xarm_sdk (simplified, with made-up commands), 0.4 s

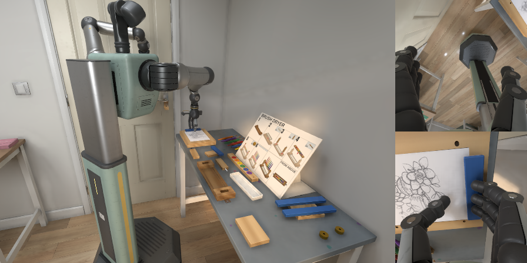R 594 15 62, 2 3 -100, 60 80 4, 33, tips 0 -27 145, 23 24 147, 0 24 147, -23 24 147. L 395 278 394, 0 0 -100, 0 -100 0, 126, tips 0 76 145, 23 -74 147, 0 -74 147, -23 -74 147. Base. Camera -527 -842 575, 75 55 -36, 60 -80 1
right.set_servo_cartesian([594.1, 15.4, 61.8, 177.9, -0.3, 142.9])
right.set_gripper_position(220)
right.move_thumb(0.0, -26.9, 144.6)
right.move_index(23.0, 24.0, 146.8)
right.move_middle(0.0, 23.5, 146.7)
right.move_ring(-23.0, 23.7, 146.6)
left.set_servo_cartesian([395.0, 278.4, 394.4, 179.9, 0.0, 0.0])
left.set_gripper_position(850)
left.move_thumb(0.0, 75.7, 144.9)
left.move_index(23.0, -74.1, 146.5)
left.move_middle(0.0, -74.1, 146.5)
left.move_ring(-23.0, -74.1, 146.5)
base.move(0.0, 0.0, 0.0)

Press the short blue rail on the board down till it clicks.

right.set_servo_cartesian([581.7, -12.6, 94.5, 179.9, -0.6, 142.9])
right.set_gripper_position(286)
right.move_thumb(0.0, -27.1, 144.6)
right.move_index(23.0, 29.5, 147.5)
right.move_middle(0.0, 30.9, 147.4)
right.move_ring(-23.0, 31.1, 148.3)
left.set_servo_cartesian([399.3, 279.8, 393.1, 179.9, 0.2, 0.0])
base.move(0.5, 0.2, 0.0)
